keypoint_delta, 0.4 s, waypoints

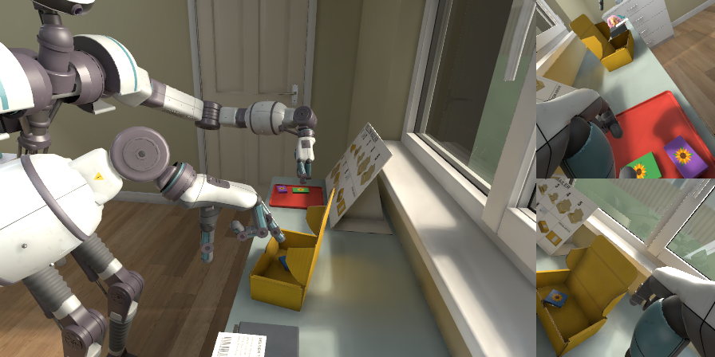R -42 350 508, 20 98 4, 96 -21 18, 85, tips 22 -14 152, 22 129 153, 9 54 93. L 138 489 1149, 0 100 -1, -5 1 100, 29, tips 24 -24 133, 25 -92 135, 9 -55 93. Base. Camera 1346, 1 39 92, 100 -1 0

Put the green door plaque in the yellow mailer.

R500501500505499501496500500t500501500m500501500 L504504510501500498499500507t500500500i500500500m500500500 B500500500
